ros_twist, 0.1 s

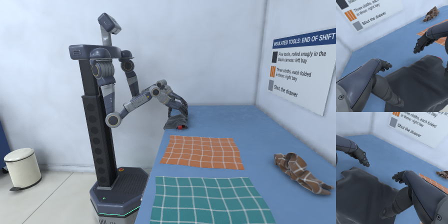R 502 -80 900, 9 29 -95, 99 5 11, 96, tips 15 -11 123, 21 105 124, 4 105 125, -12 106 122, -28 102 103. L 499 55 899, 9 -28 -95, -99 5 -11, 96, tips 15 11 123, 22 -104 125, 4 -105 126, -12 -106 122, -28 -103 103. Base. Camera 587 -1226 1282, -12 95 -30, 99 12 -4

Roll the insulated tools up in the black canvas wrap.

right_twist: {linear: {x: 0.078, y: 0.001, z: -0.025}, angular: {x: 0.06, y: 0.10, z: 0.01}}
right_gripper: {position: 0.095}
right_thumb: {thumb_x: -0.002, thumb_y: -0.010, thumb_z: 0.001}
right_index: {index_x: 0.000, index_y: 0.000, index_z: 0.000}
right_middle: {middle_x: -0.001, middle_y: 0.009, middle_z: 0.001}
right_ring: {ring_x: 0.000, ring_y: 0.000, ring_z: 0.000}
right_little: {little_x: 0.000, little_y: 0.000, little_z: 0.000}
left_twist: {linear: {x: 0.070, y: -0.029, z: -0.026}, angular: {x: -0.05, y: 0.07, z: 0.00}}
left_gripper: {position: 0.096}
left_thumb: {thumb_x: 0.000, thumb_y: 0.000, thumb_z: 0.000}
left_index: {index_x: 0.000, index_y: -0.006, index_z: -0.010}
left_middle: {middle_x: 0.000, middle_y: 0.000, middle_z: 0.000}
left_ring: {ring_x: 0.000, ring_y: 0.000, ring_z: 0.000}
left_little: {little_x: 0.004, little_y: -0.010, little_z: -0.003}
cmd_vel: {linear: {x: 0.000, y: 0.000}, angular: {z: 0.00}}
